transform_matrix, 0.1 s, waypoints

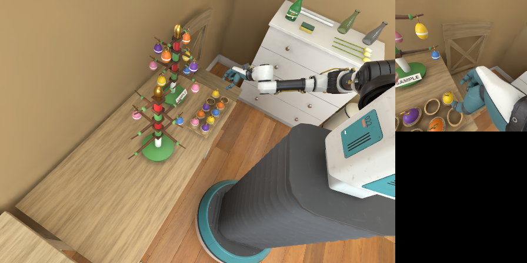R 379 -490 121, 43 25 -87, 49 -87 -1, 31, tips 15 15 124, 15 79 125, 6 43 74, -10 40 66, -21 39 59. Base. Camera 451 361 904, 0 -54 -84, -96 -25 16
matrix: 0.756 0.492 0.432 0.379 0.424 -0.871 0.250 -0.490 0.499 -0.006 -0.867 0.121; gripper: 0.031; thumb: 0.015 0.015 0.124; index: 0.015 0.079 0.125; middle: 0.006 0.043 0.074; ring: -0.010 0.040 0.066; little: -0.021 0.039 0.059
base: 0.000 0.000 0.000

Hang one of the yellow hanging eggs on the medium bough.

matrix: 0.754 0.500 0.427 0.384 0.432 -0.866 0.251 -0.486 0.495 -0.004 -0.869 0.101; index: 0.015 0.078 0.125
base: 0.000 0.000 -0.001
